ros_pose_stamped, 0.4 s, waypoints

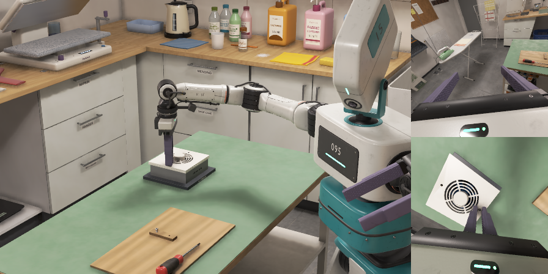R 433 -614 81, 0 0 -100, 43 90 0, 14. L 402 492 425, 85 -26 -46, -34 -94 -9, 128. Base. Camera 1040 1417 993, -32 -88 -36, -94 35 -1
right_pose: {position: {x: 0.4328, y: -0.6144, z: 0.0809}, orientation: {x: 0.220, y: 0.976, z: 0.002, w: 0.000}}
right_gripper: {position: 0.0136}
left_pose: {position: {x: 0.4022, y: 0.4919, z: 0.4254}, orientation: {x: 0.839, y: -0.170, z: 0.515, w: 0.052}}
left_gripper: {position: 0.1280}
base: {forward: 0.0000, left: 0.0000, turn_left: 0.000}

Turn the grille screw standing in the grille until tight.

right_pose: {position: {x: 0.4334, y: -0.6147, z: 0.0809}, orientation: {x: 0.227, y: 0.974, z: 0.002, w: 0.000}}
right_gripper: {position: 0.0000}
base: {forward: -0.0002, left: 0.0001, turn_left: 0.000}
